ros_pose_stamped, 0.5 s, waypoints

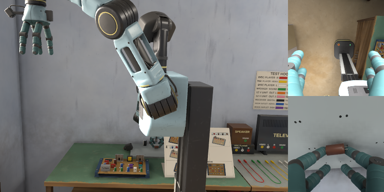R -35 -752 41, -5 -39 -92, 99 -14 0, 29, tips 19 -22 131, 19 22 131, -19 17 130, -19 -19 130. L 460 180 708, 0 0 -100, 0 -100 0, 112, tips 19 66 131, 19 -66 131, -19 -66 131, -19 66 131. Base. Camera 156 962 702, -5 -98 -17, -100 4 3
right_pose: {position: {x: -0.0349, y: -0.7521, z: 0.0412}, orientation: {x: 0.740, y: 0.642, z: -0.152, w: 0.133}}
right_gripper: {position: 0.0286}
right_thumb: {thumb_x: 0.0187, thumb_y: -0.0225, thumb_z: 0.1308}
right_index: {index_x: 0.0186, index_y: 0.0223, index_z: 0.1307}
right_middle: {middle_x: -0.0186, middle_y: 0.0170, middle_z: 0.1300}
right_ring: {ring_x: -0.0186, ring_y: -0.0186, ring_z: 0.1296}
left_pose: {position: {x: 0.4600, y: 0.1800, z: 0.7082}, orientation: {x: -1.000, y: -0.001, z: 0.001, w: 0.001}}
left_gripper: {position: 0.1117}
left_thumb: {thumb_x: 0.0186, thumb_y: 0.0661, thumb_z: 0.1310}
left_index: {index_x: 0.0186, index_y: -0.0661, index_z: 0.1310}
left_middle: {middle_x: -0.0186, middle_y: -0.0661, middle_z: 0.1310}
left_ring: {ring_x: -0.0186, ring_y: 0.0661, ring_z: 0.1310}
base: {forward: 0.0000, left: 0.0000, turn_left: 0.000}

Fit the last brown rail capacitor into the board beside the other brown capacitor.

right_pose: {position: {x: 0.0095, y: -0.7066, z: 0.0484}, orientation: {x: 0.875, y: 0.410, z: -0.229, w: 0.121}}
right_gripper: {position: 0.0139}
right_thumb: {thumb_x: 0.0187, thumb_y: -0.0179, thumb_z: 0.1297}
right_index: {index_x: 0.0186, index_y: 0.0158, index_z: 0.1292}
right_middle: {middle_x: -0.0186, middle_y: 0.0150, middle_z: 0.1290}
right_ring: {ring_x: -0.0186, ring_y: -0.0166, ring_z: 0.1296}
left_pose: {position: {x: 0.4603, y: 0.1804, z: 0.7080}, orientation: {x: -1.000, y: -0.001, z: 0.001, w: 0.000}}
base: {forward: -0.0003, left: -0.0001, turn_left: 0.000}
